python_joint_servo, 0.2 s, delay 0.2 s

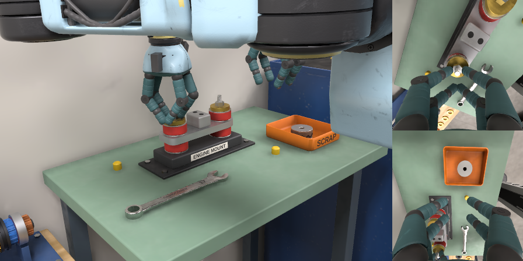R joints 113 46 -110 114 -77 80 64, 423 -153 149, 0 0 -100, -100 -1 0, 33, tips 18 -25 130, 19 24 131, -19 25 131, -19 -25 131. L joints 89 27 -91 92 -91 89 -86, 483 74 110, 0 0 -100, -87 -49 0, 14, tips 19 15 130, 19 -16 130, -19 -7 131, -19 5 131. Torso joints 704. Base. Camera -119 495 346, 73 -59 -35, -64 -77 -4
right.servo_j([1.966, 0.800, -1.922, 1.998, -1.344, 1.404, 1.116])
right.gripper.move(0.033)
right.move_thumb(0.018, -0.025, 0.130)
right.move_index(0.019, 0.024, 0.131)
right.move_middle(-0.019, 0.025, 0.131)
right.move_ring(-0.019, -0.025, 0.131)
left.servo_j([1.558, 0.480, -1.587, 1.613, -1.586, 1.548, -1.493])
left.gripper.move(0.014)
left.move_thumb(0.019, 0.015, 0.130)
left.move_index(0.019, -0.016, 0.130)
left.move_middle(-0.019, -0.007, 0.131)
left.move_ring(-0.019, 0.005, 0.131)
torso.move(0.704)
base.move(0.000, 0.000, 0.000)

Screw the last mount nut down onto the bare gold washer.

right.move_index(0.019, 0.025, 0.131)
right.move_ring(-0.019, -0.025, 0.130)
left.servo_j([1.553, 0.476, -1.586, 1.581, -1.587, 1.546, -1.923])
left.gripper.move(0.000)
left.move_thumb(0.019, 0.011, 0.129)
left.move_index(0.019, -0.009, 0.129)
left.move_middle(-0.019, 0.000, 0.128)
left.move_ring(-0.019, -0.002, 0.128)
